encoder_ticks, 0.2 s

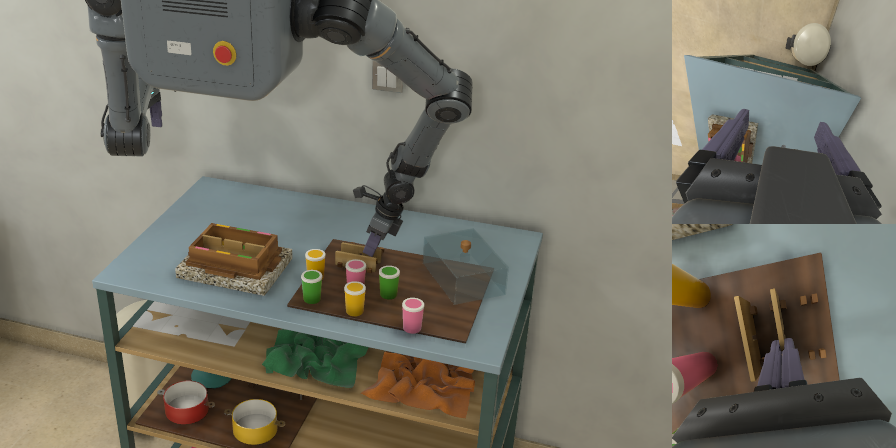R joints 42 36 -103 66 -27 -1 -156, 361 -215 44, 0 34 -94, 100 -1 0, 5. L joints -2 3 22 105 14 -105 57, 386 416 277, 1 -1 -100, 100 3 1, 94. Torso joints 771. Base. Camera -1598 -791 1288, 82 28 -50, 32 -95 0
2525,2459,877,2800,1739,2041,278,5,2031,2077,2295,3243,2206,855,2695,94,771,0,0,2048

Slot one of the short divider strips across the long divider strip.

2536,2492,886,2867,1727,2007,305,0,2031,2077,2295,3243,2206,855,2695,94,771,0,0,2048
